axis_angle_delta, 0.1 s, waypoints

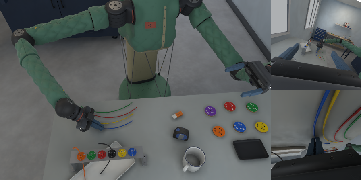R 684 -469 16, 26 63 -73, -93 38 0, 4. L 820 65 355, -3 -100 -7, -100 3 8, 110. Camera 1207 -436 942, -60 17 -78, 27 96 0

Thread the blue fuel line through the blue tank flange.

right position: 0.1 0.0 -0.3; rotation: -0.33 -0.38 0.86 0.9; gripper: 0.6
left position: 0.1 -0.1 -0.1; rotation: -0.86 -0.47 0.20 0.1
